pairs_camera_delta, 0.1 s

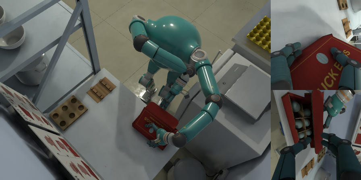R 164 89 1295, -53 81 24, -35 6 -94, 26, tips 0 -22 145, 12 22 146, -12 21 146. L 77 253 1319, -59 3 81, -19 -98 -11, 81, tips 0 50 145, 12 -48 146, -12 -48 147. Base. Camera 1376, 4 -45 -89

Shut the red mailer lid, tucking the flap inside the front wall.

R: position x=-1 y=+3 z=-1 rotation rx=-0.6 ry=-0.2 rz=-0.2 grip=+1 thumb thumb_x=+0 thumb_y=+0 thumb_z=+0 index index_x=+0 index_y=+0 index_z=+0 middle middle_x=+0 middle_y=+0 middle_z=+0 | L: position x=+0 y=+0 z=+0 rotation rx=-0.3 ry=+0.1 rz=+0.1 grip=-1 thumb thumb_x=+0 thumb_y=-1 thumb_z=+1 index index_x=+0 index_y=+0 index_z=+0 middle middle_x=+0 middle_y=+0 middle_z=+0 | base forward=+0 left=+0 turn_left=+0.0
